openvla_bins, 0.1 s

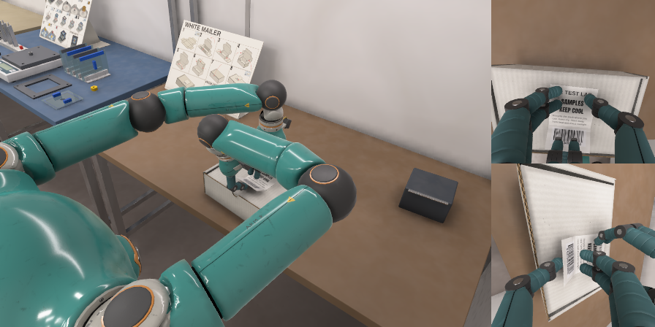R 9 39 971, 32 46 83, 60 -78 20, 24, tips 0 -23 146, 12 18 147, -12 17 147. L 68 16 1023, 3 76 65, 74 42 -53, 32, tips 0 25 145, 12 -24 146, -12 -24 146. Base. Camera 1577, 1 -80 -60

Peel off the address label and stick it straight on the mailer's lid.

127 128 127 128 128 128 55 128 128 128 128 128 128 128 128 128 128 128 128 128 128 128 69 128 128 128 128 128 128 128 128 129 128 128 128
